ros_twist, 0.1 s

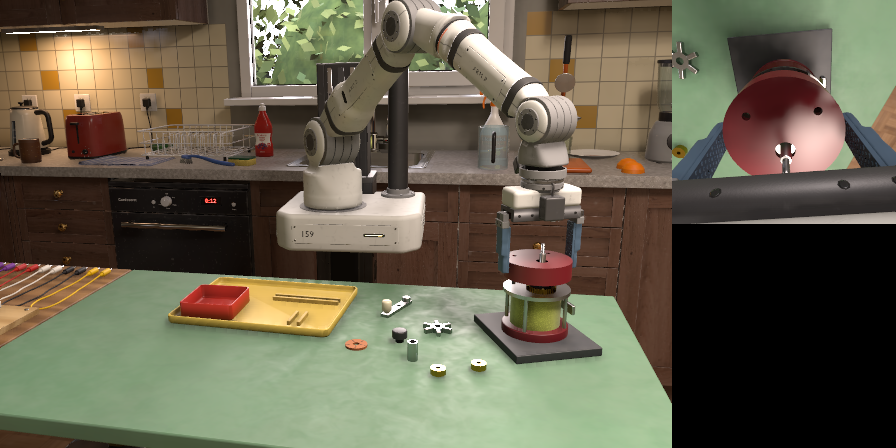R 566 419 130, 0 0 -100, -34 94 0, 103. Base. Camera 1568 271 438, -96 -17 -24, -17 99 -2

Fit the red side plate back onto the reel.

twist: {linear: {x: 0.001, y: 0.000, z: -0.049}, angular: {x: 0.00, y: 0.00, z: 0.00}}
gripper: {position: 0.093}
cmd_vel: {linear: {x: 0.000, y: 0.000}, angular: {z: 0.00}}
